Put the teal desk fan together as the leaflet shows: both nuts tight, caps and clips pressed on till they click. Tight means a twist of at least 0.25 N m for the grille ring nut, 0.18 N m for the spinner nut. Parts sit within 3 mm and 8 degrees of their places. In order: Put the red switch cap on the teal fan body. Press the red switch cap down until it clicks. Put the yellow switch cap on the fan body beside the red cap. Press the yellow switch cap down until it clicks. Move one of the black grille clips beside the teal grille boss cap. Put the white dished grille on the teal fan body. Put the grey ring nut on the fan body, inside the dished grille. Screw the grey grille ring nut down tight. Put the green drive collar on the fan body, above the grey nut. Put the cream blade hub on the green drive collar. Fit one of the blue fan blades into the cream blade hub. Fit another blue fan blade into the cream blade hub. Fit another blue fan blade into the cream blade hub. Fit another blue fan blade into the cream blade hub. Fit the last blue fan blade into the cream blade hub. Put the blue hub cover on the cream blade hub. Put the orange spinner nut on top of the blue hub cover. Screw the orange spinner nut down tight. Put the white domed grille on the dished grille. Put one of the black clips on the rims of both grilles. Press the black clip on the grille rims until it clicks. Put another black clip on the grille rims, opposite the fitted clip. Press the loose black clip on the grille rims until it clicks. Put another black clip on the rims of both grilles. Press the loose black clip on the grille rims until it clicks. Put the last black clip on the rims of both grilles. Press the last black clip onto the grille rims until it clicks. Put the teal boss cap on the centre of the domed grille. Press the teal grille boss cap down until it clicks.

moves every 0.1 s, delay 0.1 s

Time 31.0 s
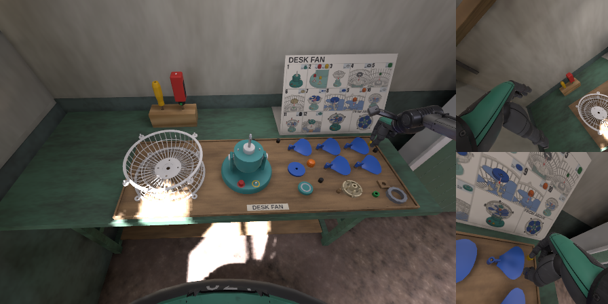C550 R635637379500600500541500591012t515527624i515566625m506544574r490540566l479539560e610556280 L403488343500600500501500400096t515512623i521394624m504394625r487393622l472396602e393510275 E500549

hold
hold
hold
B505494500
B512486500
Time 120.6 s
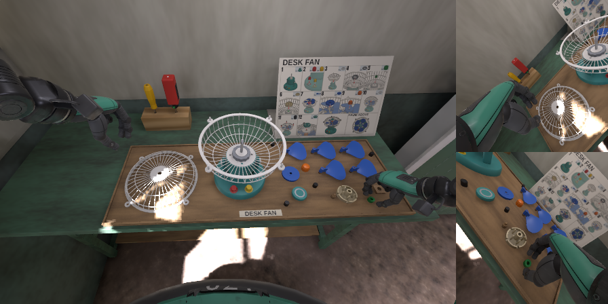C550 R615644324500600500462500592027t515526624i524568625m506568625r490540566l478539560e630540242 L437587331500600500479500402023t515472624i524434625m507435626r490460566l479461560e374538243 E500549

hold
R500500499
Rt500503500i500498500m500497500
Rt500505500i500496500m500495500
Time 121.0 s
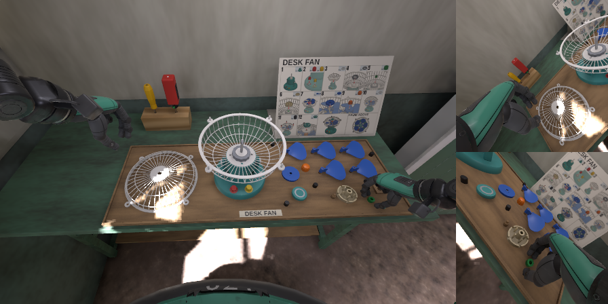C550 R615645324500600500462500592027t515526624i524568625m506568625r490540566l478539560e630540242 L437587331500600500479500402023t515472624i524434625m507435626r490460566l479461560e374538243 E500549

Rt500505500m500495500
Rt500505500i500496500m500495500
Rt499504500i500496500m500495500
Rt499504500i500496500m500495500
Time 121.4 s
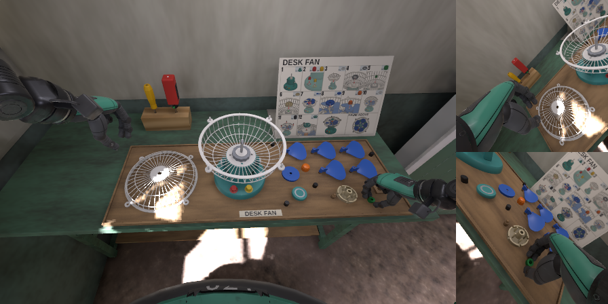C550 R615645324500600500462500592016t516532625i524564625m506562626r490540566l478539560e630540242 L437587331500600500479500402023t515472624i524434625m507435626r490460566l479461560e374538243 E500549

Ri500496500m500497500
Rt500500499i500496500m500500499
R500500500i500496500
Ri500496500
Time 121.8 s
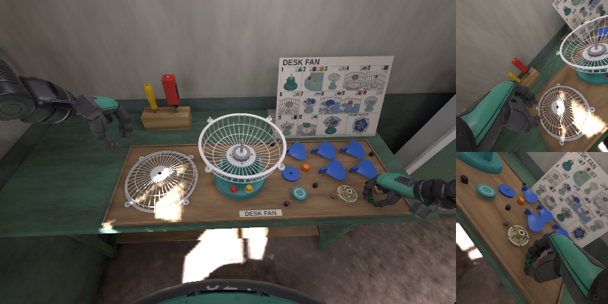C550 R615645324500600500462500592013t515532625i524559625m507561626r490540566l478539560e630540242 L437587331500600500479500402023t515472624i524434625m507435626r490460566l479461560e374538243 E500549

Ri500495500
Rt500504499i500499499m500498499
Rt501505499r500500498l500500498
Rt501505499r500500497
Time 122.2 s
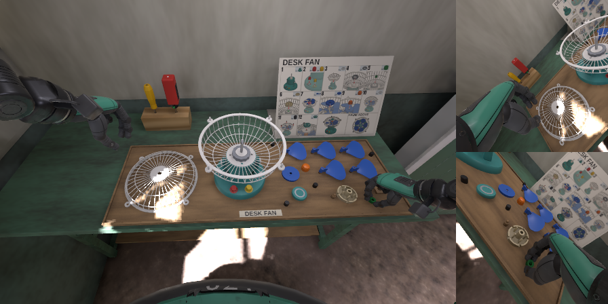C550 R615645324500600500462500592011t515532624i524556625m507560625r490540566l478539560e630540242 L437587331500600500479500402023t515472624i524434625m507435626r490460566l479461560e374538243 E500549

Rl501500497
Ri499499500r500500497
Rt499503499m500497499r500501498l501501498
R499498500r500501498l500501498
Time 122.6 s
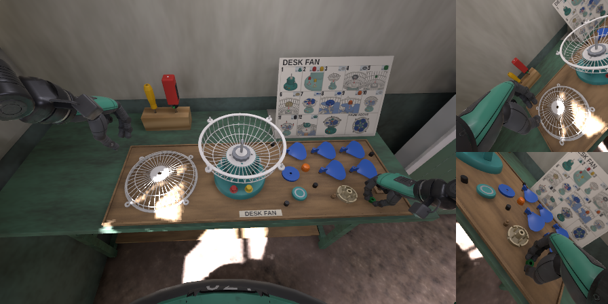C550 R615645324500600500462500592010t516533624i523557625m507561625r490540562l479539557e630540242 L437587331500600500479500402023t515472624i524434625m507435626r490460566l479461560e374538243 E500549

R499488500500500501500
R497476501
R489465503
R479459505
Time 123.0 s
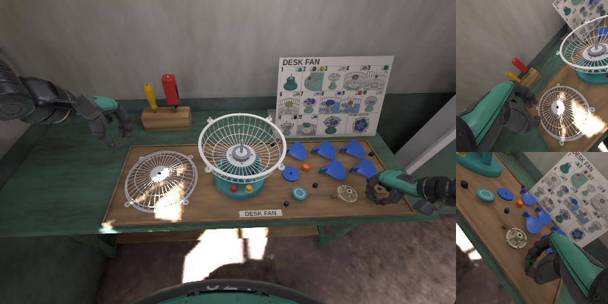C550 R614639324499600500462500592010t515533624i523556625m507560625r490541561l479540555e630540236 L437587331500600500479500402023t515472624i524434625m507435626r490460566l479461560e374538243 E500549

R470457508500501499500
R463460510
R459464512
R456466512
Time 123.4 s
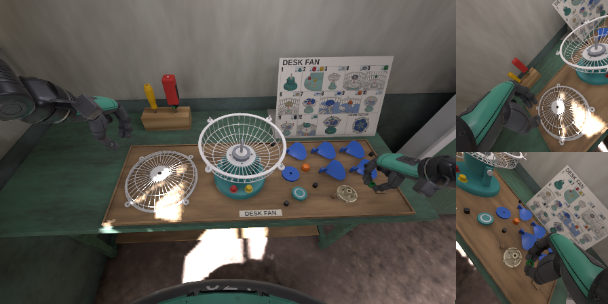C549 R601622328500600500462500593010t515533624i523556625m507560625r490541561l479540555e631539233 L437587331500600500479500402023t515472624i524434625m507435626r490460566l479461560e374538243 E500549

R455468512r500501499
R454470512t500504499l500500499
R452473513
R451475513r500500499
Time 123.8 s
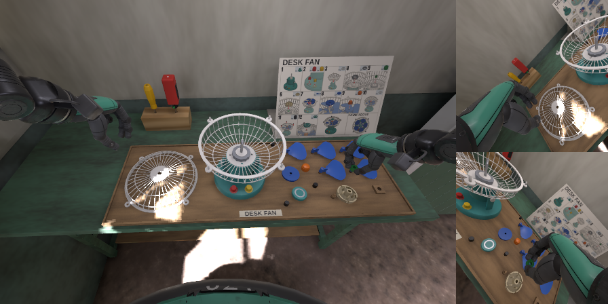C550 R582610332500600500462500593010t515533624i523557625m507560625r490542560l479540554e630537241 L437587331500600500479500402023t515472624i524434625m507435626r490460566l479461560e374538243 E500549

R450477513
R449478513
R448481513
R448484513501500500500
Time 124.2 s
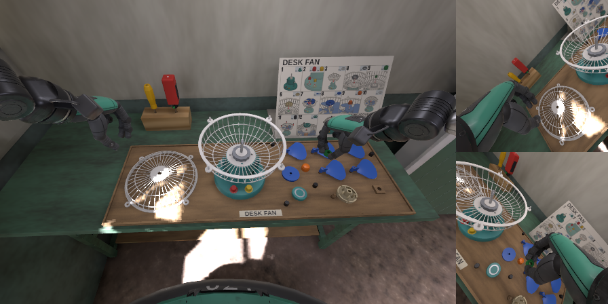C550 R561600338500600500462500593010t515533624i523557625m507560625r490541559l478540554e627535257 L437587331500600500479500402023t515472624i524434625m507435626r490460566l479461560e374538243 E500549

R447487513
R446490512
R445493512e473493546
R445497512e467492546
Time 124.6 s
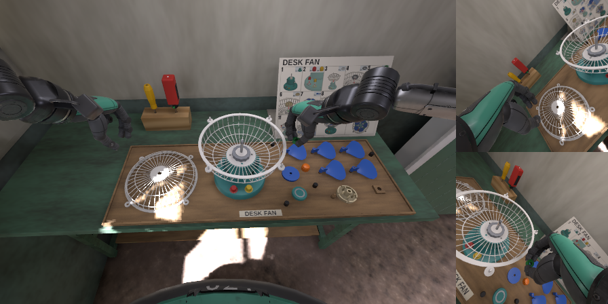C550 R540596343500600500462500593010t515533624i523557625m507560625r490541559l478540554e617532276 L437587331500600500479500402023t515472624i524434625m507435626r490460566l479461560e374538243 E500549

R447500512
R450503511t499503500i500499500
R459504508
R470504505
